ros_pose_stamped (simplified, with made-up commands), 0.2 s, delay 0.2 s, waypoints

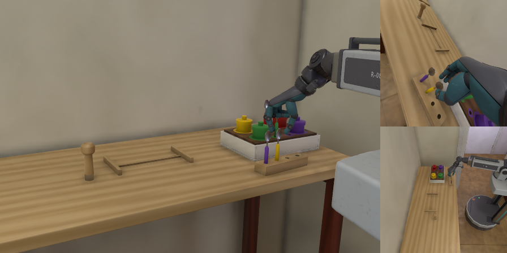R 618 36 131, 1 1 -100, 70 71 1, 27, tips 15 26 122, 24 69 123, 6 69 123, -8 31 78, -18 32 71. Base. Camera -462 670 464, 92 -30 -26, -31 -95 2
pose: {position: {x: 0.6179, y: 0.0364, z: 0.1306}, orientation: {x: 0.378, y: 0.926, z: 0.004, w: 0.002}}
gripper: {position: 0.0274}
thumb: {thumb_x: 0.0151, thumb_y: 0.0265, thumb_z: 0.1219}
index: {index_x: 0.0236, index_y: 0.0691, index_z: 0.1226}
middle: {middle_x: 0.0063, middle_y: 0.0686, middle_z: 0.1230}
ring: {ring_x: -0.0083, ring_y: 0.0315, ring_z: 0.0779}
little: {little_x: -0.0184, little_y: 0.0320, little_z: 0.0706}
base: {forward: 0.0000, left: 0.0000, turn_left: 0.000}

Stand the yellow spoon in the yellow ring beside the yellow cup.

pose: {position: {x: 0.6193, y: 0.0353, z: 0.0730}, orientation: {x: 0.378, y: 0.926, z: 0.003, w: 0.003}}
gripper: {position: 0.0151}
thumb: {thumb_x: 0.0152, thumb_y: 0.0339, thumb_z: 0.1219}
index: {index_x: 0.0236, index_y: 0.0641, index_z: 0.1227}
middle: {middle_x: 0.0063, middle_y: 0.0600, middle_z: 0.1230}
ring: {ring_x: -0.0084, ring_y: 0.0314, ring_z: 0.0774}
little: {little_x: -0.0181, little_y: 0.0322, little_z: 0.0715}
base: {forward: -0.0002, left: 0.0004, turn_left: 0.000}
